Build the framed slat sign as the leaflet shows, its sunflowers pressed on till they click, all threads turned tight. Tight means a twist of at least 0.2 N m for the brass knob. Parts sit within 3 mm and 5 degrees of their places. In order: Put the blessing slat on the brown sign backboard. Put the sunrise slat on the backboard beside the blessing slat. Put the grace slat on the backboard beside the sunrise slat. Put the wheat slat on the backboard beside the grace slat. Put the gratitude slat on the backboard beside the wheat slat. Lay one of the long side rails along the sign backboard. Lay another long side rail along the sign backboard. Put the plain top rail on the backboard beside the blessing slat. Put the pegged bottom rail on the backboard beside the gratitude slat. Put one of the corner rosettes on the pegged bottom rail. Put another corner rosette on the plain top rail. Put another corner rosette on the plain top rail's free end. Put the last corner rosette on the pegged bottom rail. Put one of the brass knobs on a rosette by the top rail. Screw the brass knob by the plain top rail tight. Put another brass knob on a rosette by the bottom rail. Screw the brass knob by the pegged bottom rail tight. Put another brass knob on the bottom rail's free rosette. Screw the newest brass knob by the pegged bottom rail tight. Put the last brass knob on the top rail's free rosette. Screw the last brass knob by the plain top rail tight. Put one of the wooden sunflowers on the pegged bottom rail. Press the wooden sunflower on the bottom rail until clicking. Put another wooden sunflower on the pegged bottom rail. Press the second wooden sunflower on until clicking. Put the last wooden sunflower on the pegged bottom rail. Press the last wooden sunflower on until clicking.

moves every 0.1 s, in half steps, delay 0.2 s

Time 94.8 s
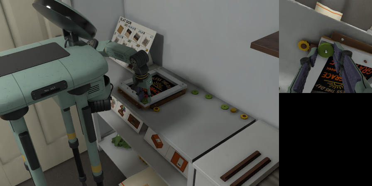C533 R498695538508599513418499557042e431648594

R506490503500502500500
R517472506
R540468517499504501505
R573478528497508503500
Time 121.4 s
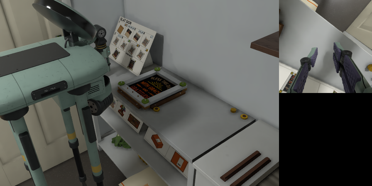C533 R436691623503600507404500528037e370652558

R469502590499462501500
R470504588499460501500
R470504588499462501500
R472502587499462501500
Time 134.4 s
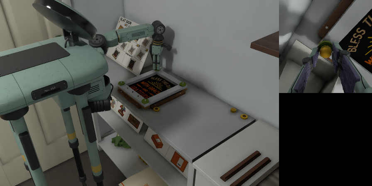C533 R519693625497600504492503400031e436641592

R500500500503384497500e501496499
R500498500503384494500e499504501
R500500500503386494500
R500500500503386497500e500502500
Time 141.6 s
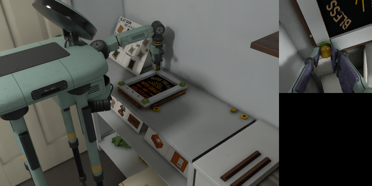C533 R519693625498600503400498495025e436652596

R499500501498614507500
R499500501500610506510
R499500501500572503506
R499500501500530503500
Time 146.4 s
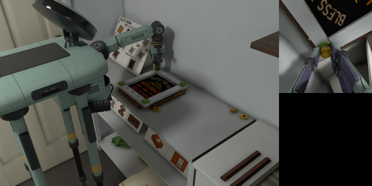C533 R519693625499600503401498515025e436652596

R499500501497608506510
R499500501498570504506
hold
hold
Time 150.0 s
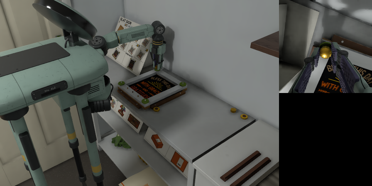C533 R519693625498600503568504427026e436646594

R497500500496616504500
R497500500496616504500
R497500500496614504500
R497500500496616504500
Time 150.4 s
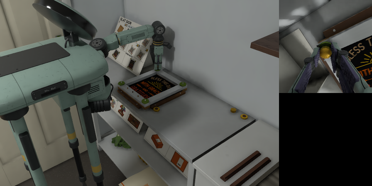C533 R519693625498600504492504400025e436649595

R499500501496614507500
R499500501497614506500e504492499
R499500501497618506500
R499500501497618506500
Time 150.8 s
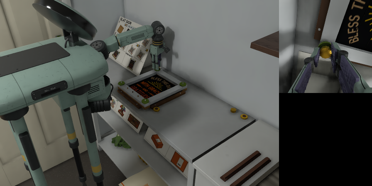C533 R519693625498600504422500438025e436651595

R499500501497616506500
R499500501497614506500e504494499
R499502501498616507500e500482494
R499502501498618507500
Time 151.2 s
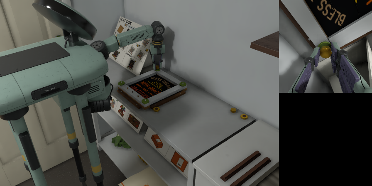C533 R519693625499600503401498515025e436652596

R499502501498610507510
R499502501500570506506
hold
hold
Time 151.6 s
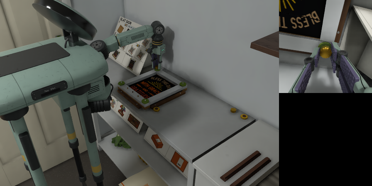C533 R519694625498600503440496580028e436652596

hold
R500500500500500500500
hold
hold
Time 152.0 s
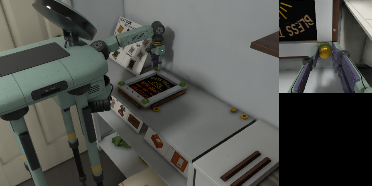C533 R519694625497600504445496583031e437652596

R500500500501454499500
R500500500503408497500
R500498500502384496500
R500498500503380494500
R501500501504382496500
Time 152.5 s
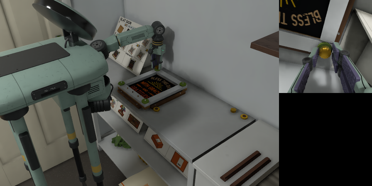C533 R519694625497600503411496546031e436650595

R500500500503384497500
R500500500503382494500
R500500500503384494500
R500500500504382496500
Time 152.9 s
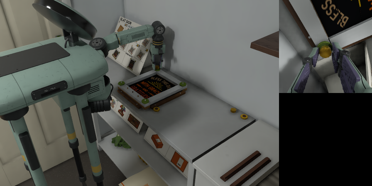C533 R519694625497600503407499464031e436646594

R501498499503382497500
R500500500502384496500
R500500500503382494500e499488496
R500500500504382496500e499498499
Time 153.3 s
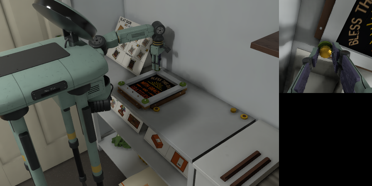C533 R519694625497600503464502407031e436642592

R500500500504382496500
R500500500504384496500e499490496
R500500500502384496500e499502501
R500500500502382496500
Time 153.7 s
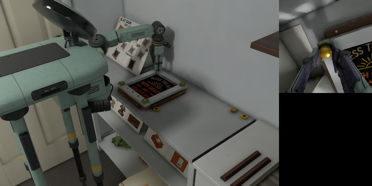C533 R519694625497600504544505411031e436641592

R500500500503390497500e500502500
R500498500503430497500
R500500500501480499489
R499500501499542501500
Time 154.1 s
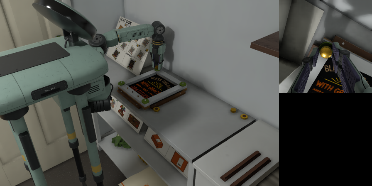C533 R519694625497600503592504462031e436641592

R500500500497588503500
R500500500497612506500
R500500500498616504500
R499500501498618504500
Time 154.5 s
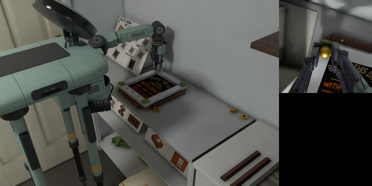C533 R519694625497600503563504422026e436644593

R499500501496618504490
R499500501497618506500
R499500501497616506500
R499500501497618506500
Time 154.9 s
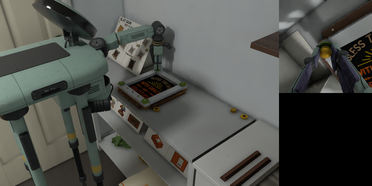C533 R519694625497600503485503401025e436648594

R499500501496618504500
R499500501496616504500
R499500501497618506500e500502500
R499502501497620506500e500490497
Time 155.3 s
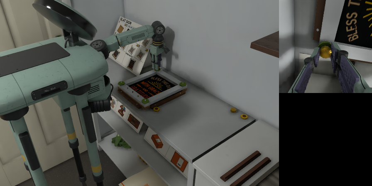C533 R519694625498600503417500444025e436652595

R499502501497618506500
R499500501497616506500
R499500501497616506500
R499500501497618506500
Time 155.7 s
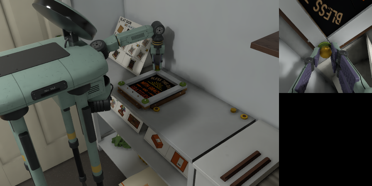C533 R519694625498600503403497525025e436652596

R499500501498612504510
R499500501500572503505
R499500501500528503500
hold
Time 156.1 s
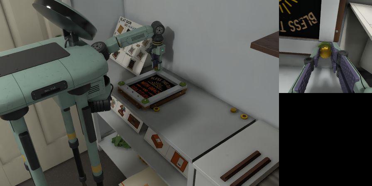C533 R519694625498600503443496582030e437654596

R501502499
hold
hold
hold
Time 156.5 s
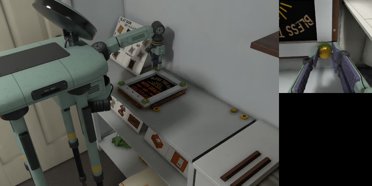C533 R519694625497600503445496583030e437654596

R500500500501454499500
R500500500503408497500
R500500500503384494500
R500498500503384494500
R499498501504382496500
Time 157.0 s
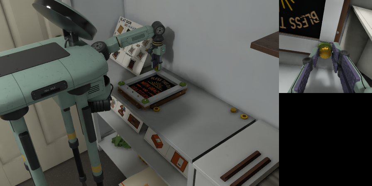C533 R519694625497600503416495555030e437652596

R500500500503382497500
R500500500503382494500
R500500500503380494500
R500500500503382494500
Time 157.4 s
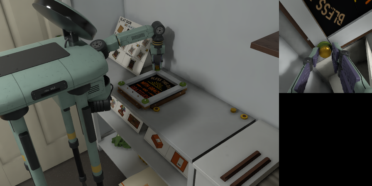C533 R519694625497600503403498475030e436649595

R501500501503382497500
R500500500503384497500
R500500500503384494500
R500498500504382496500
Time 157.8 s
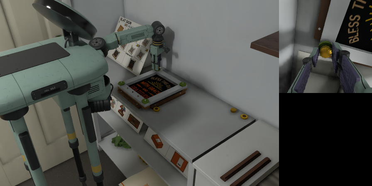C533 R519694625497600503454501411030e436645594

R500500500502382496500
R501500499504382496500
R499500501504384496500e496498498
R500498500504382496500
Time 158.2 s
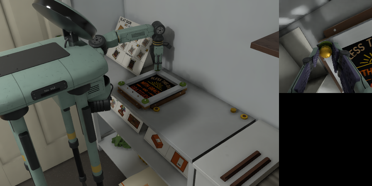C533 R519694625497600503534504406030e436641592

R500500500502390496500
R500500500503428497500
R500500500501478499487
R500500500499540501500
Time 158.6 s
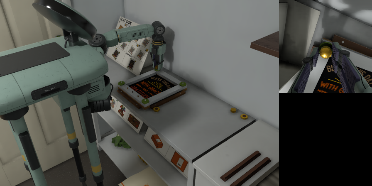C533 R519694625497600503591504459030e436639591

R500500500497584503500
R500500500496608504500
R500500500496612504500
R499500499497614506500
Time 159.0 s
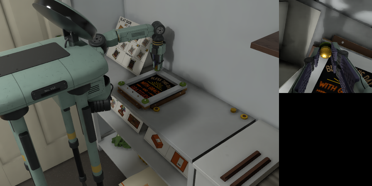C533 R519694625498600504572504431026e436642592

R497500500497610503500
R497500500497610503500
R499500501496612504500
R499500501497612506500
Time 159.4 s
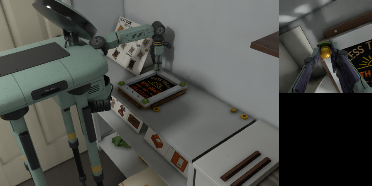C533 R519694625498600504501504400025e436647594

R499500501497614506500
R499500501497612506490
R499500501497614506500
R499500501497612506500
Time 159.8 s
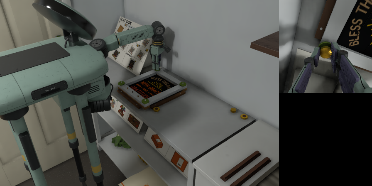C533 R519694625498600504429501429025e436650595

R499500501497612506500
R499500501497612506500e503490497
R499500501498612507500
R499500501498614507500
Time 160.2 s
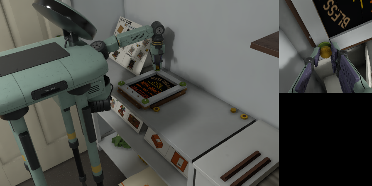C533 R519694625499600503400499500025e436652596

R499500501498604507500
R499500501498570504500
hold
hold
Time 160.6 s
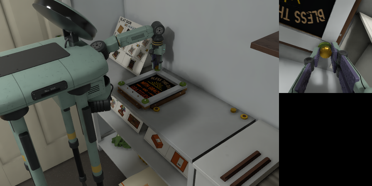C533 R519694625498600503426496568026e437653596

hold
R499500501501502501510
R499500501501500501507
hold
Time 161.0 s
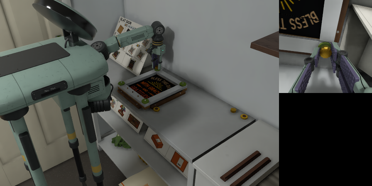C533 R519694625498600503431496572025e437653596

hold
R497490497
R493470493500496500500
R474464475500486500505
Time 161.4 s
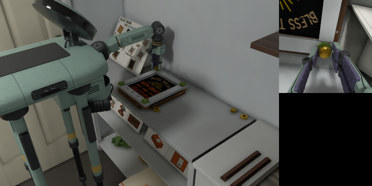C533 R519694625497600504431496572032e436653596

R448474450500474500500
R423490432499464499500
R410496425497460500500
R402502436497460500500
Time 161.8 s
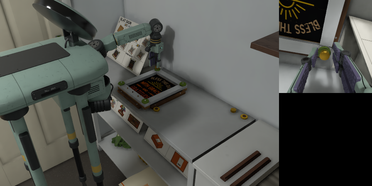C533 R512688618497600504422495563037e426649593

R393504453497458500500e392494464
R385506477497458500500e391500457
R384504499497458500500e397504451
R385506520497458500500e404492442
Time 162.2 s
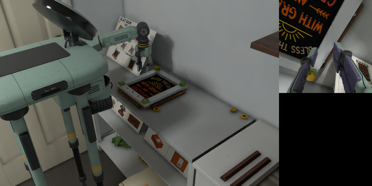C533 R491688606498600503408497538037e404648586

R387504535497458500500e414476435
R390504546497460500500e430482440
R396506553497460500500
R400506560500460500500
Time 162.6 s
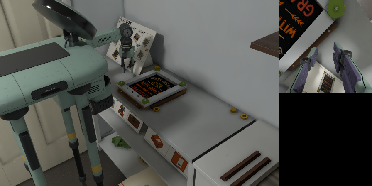C533 R468689610498600501401498510037e386646573

R400504569500458500500
R403504572500458500500
R407504573500460500500
R410506576501460501500
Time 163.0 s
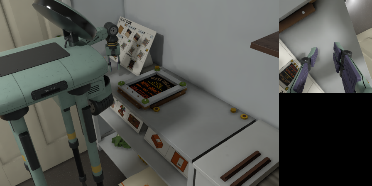C533 R447690622499600499402499481037e379648567

R410504579503460500500
R411506581503458500500
R414506578503460500500
R415508577501460501500
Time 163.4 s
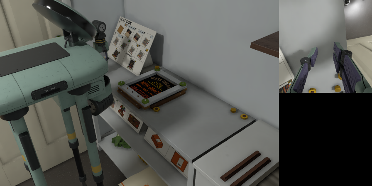C533 R428691637500600499411499454037e378650566

R421512571501462501500
R432520561503468500500
R447530549503472500500
R466526531503480500500
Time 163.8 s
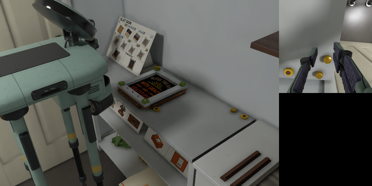C533 R410693652500600499428499431037e381652570

R487516515
hold
hold
hold
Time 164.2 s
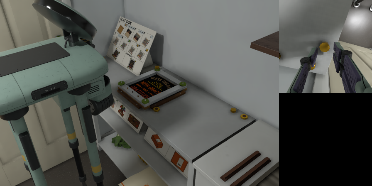C533 R404697657501600500436500423037e381654572

hold
R503518503
R504534502
R504538502
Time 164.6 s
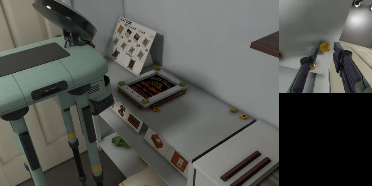C533 R404698657500600500436500423037e381654571

R500526500
R500512500
R500504500
hold
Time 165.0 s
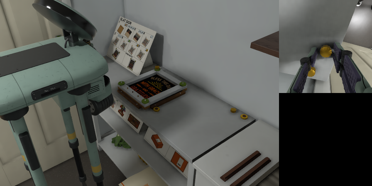C533 R405704657500600500436500423037e380657571

R500500500500500500483
hold
hold
hold
hold
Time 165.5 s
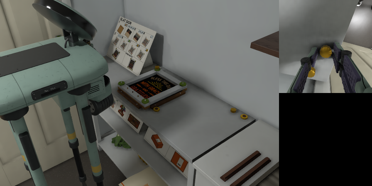C533 R405704657500600500436500423030e380657572

hold
R500500500500500500492
hold
hold
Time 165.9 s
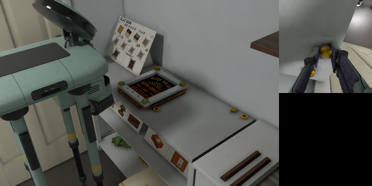C533 R405704657500600500436500423025e380657572

hold
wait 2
R501478499500496500500
R504454496500490500500
R516430485500480500500
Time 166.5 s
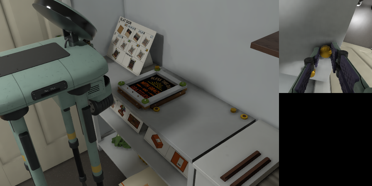C533 R405703657500600500436500423025e380656571

R529424473499470501500
R550436456499466501500
R564456443500464500500e491460473
R571478433500464500500
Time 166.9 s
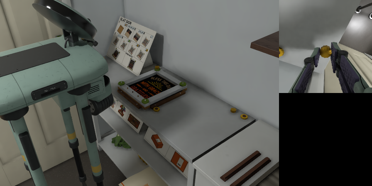C533 R411689652500600500452500412025e381648569

R577488427499462499500
R577498427499462499500
R577500427499462499500e491496487
R574500427499462499500e492506494
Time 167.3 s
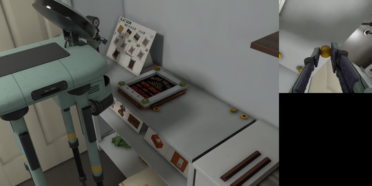C533 R427686638499600501477500403025e379642564

R573502426499462499500e496500496
R575502425499462499500e499504501
R573500423499462499500e503508509
R570500423499464499500
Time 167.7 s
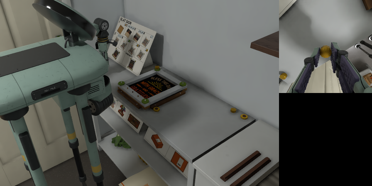C533 R442686623499600501504501400025e378642562

R569500422499464499500e508498509
R566500416499462499500e511502512
R561500413499462499500e510492505
R544502409499462499500e501496499
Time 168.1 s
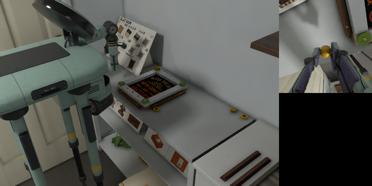C533 R457686607499600501530501405025e379642564

R528506408499464499500e493508498
R515518423499470499500e489510494
R507528446499476499500e489504491
R502522473497486500500
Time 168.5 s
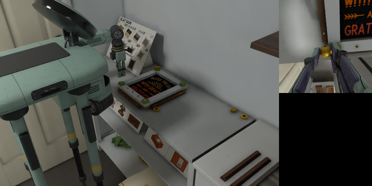C533 R464687590500600501552501415025e379642563

hold
hold
hold
R500504500
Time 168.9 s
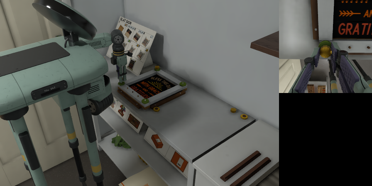C533 R464690586500600500557500418025e378642563

R500510500
R500512500
R499512501
hold
